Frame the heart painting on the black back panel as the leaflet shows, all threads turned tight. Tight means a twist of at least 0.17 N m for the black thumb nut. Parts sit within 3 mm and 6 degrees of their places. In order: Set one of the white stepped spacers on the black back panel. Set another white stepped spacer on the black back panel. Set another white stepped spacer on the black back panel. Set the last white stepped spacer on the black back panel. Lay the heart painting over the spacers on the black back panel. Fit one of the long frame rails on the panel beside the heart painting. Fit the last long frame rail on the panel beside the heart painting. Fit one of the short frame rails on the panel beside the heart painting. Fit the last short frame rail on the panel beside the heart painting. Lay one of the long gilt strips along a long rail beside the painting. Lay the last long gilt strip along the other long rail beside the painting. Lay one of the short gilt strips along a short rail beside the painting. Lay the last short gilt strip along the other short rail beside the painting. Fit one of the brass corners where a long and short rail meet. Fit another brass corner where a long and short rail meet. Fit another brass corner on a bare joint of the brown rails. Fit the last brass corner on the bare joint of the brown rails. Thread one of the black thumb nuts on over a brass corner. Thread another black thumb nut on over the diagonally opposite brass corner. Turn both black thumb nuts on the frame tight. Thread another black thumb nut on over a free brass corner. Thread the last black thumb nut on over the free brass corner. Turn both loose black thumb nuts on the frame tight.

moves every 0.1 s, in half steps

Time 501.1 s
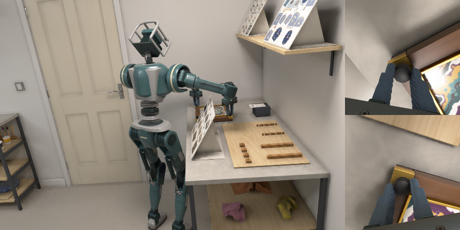C519 R594683734500600499406500465026e580618662 L539684812501600499562499421028e467611794

R502500499500468500500 L500500500500468500500
R500500500500412500500 L500500500500414500500
R498500501500388500500 L500500500500388500500
R498500501500380500500e506484501 L500500500500378500500
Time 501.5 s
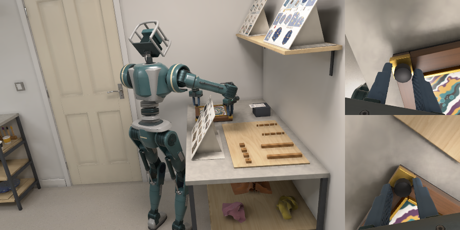C519 R594684734500600499434499425031e581617662 L539684813500600500591499459031e467611794

R500500500500378500500 L500500500500378500500
R500498500500376500500 L500500500500376500500
R500500500500376500500 L500500500500376500500
R500500500500378500500 L500500500500378500500
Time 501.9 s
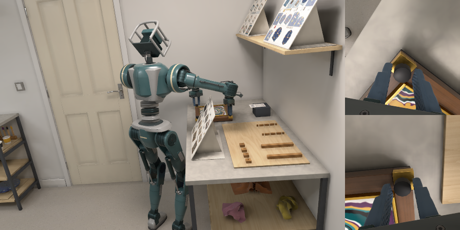C519 R594683734500600499517499402031e582615662 L539684812500600499589500546031e467611794

R502500499500378500500 L500500500500378500500
R502500499500376500500 L500500500500376500500
R500500500500378500500 L499500498500378500500
R500500500500378500500 L500500500500378500500
